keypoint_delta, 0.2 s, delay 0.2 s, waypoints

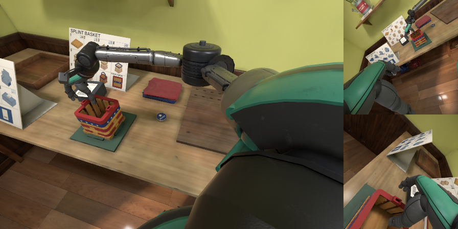R -343 399 443, 0 100 0, -96 0 28, 76, tips 14 2 125, 24 93 126, 6 92 125, -10 41 65, -21 40 59. L -562 80 -156, -1 100 -1, -9 -1 -100, 96, tips 15 12 123, 21 -106 124, 4 -106 125, -13 -107 122, -28 -104 102. Base. Head -44 45. Camera 567, 3 73 68, 100 -4 0

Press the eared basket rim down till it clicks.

R512496497517500494485501506t500491500i500508500m500509500r500500501l500500499 L500500500500500500499500500 B500500500
